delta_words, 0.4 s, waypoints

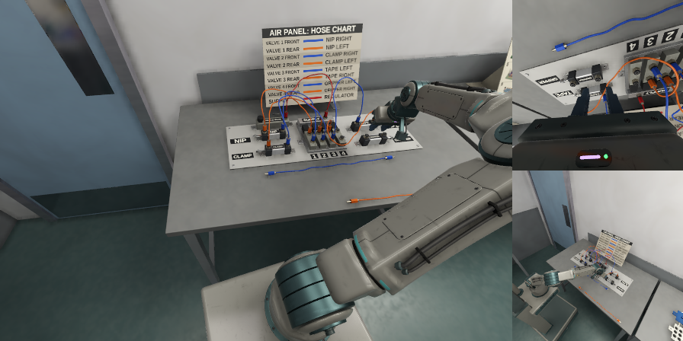R 442 530 647, 3 88 47, -100 1 6, 30. Base. Camera 657, 0 77 64, 100 0 0

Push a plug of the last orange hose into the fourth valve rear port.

R left 20 up 10 near 70 tipnear 21 cw 22 tipleft 5 B500500500
